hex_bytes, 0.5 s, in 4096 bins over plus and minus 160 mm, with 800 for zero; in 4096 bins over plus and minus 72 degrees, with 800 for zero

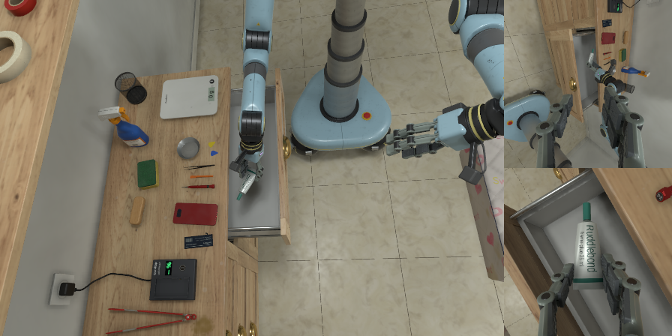R -193 1085 401, -18 92 -34, -88 0 47, 38. L 188 710 301, -70 71 5, -70 -70 12, 42. Camera 1878, -16 92 36, 99 17 0

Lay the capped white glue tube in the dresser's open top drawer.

5DA81CD427FA8077FEAA480080080080080080097A
